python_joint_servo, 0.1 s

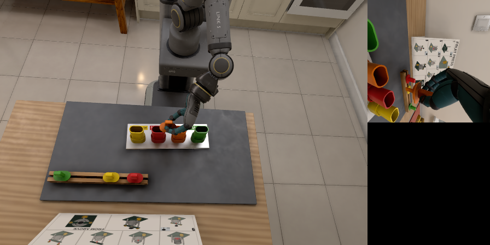R joints -32 9 -21 112 -72 43 42, 524 -47 187, 5 -75 -66, 100 6 2, 8, tips 13 29 105, 20 50 106, 6 50 105. Torso joints 495. Base. Camera 805 -59 782, -44 8 -90, -2 100 10
arm.servo_j([-0.562, 0.161, -0.367, 1.956, -1.249, 0.752, 0.726])
arm.gripper.move(0.008)
arm.move_thumb(0.013, 0.029, 0.105)
arm.move_index(0.020, 0.050, 0.106)
arm.move_middle(0.006, 0.050, 0.105)
torso.move(0.495)
base.move(0.000, 0.000, 0.000)

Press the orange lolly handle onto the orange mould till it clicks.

arm.servo_j([-0.639, 0.164, -0.312, 2.015, -1.262, 0.847, 0.846])
arm.gripper.move(0.000)
arm.move_thumb(0.013, 0.038, 0.101)
arm.move_index(0.019, 0.046, 0.104)
arm.move_middle(0.005, 0.046, 0.104)
